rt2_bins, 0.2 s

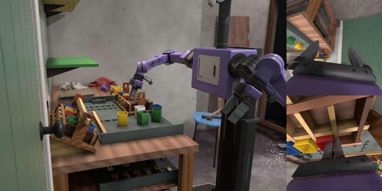R 451 -360 97, 35 -3 -94, 0 100 -3, 10. L 340 446 210, 52 -24 -82, 42 91 0, 94. Base. Camera 920 1124 470, -34 -91 -23, -94 35 1

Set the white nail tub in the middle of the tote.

0 128 129 141 128 129 128 209 128 128 128 128 128 128 0 128 128 128
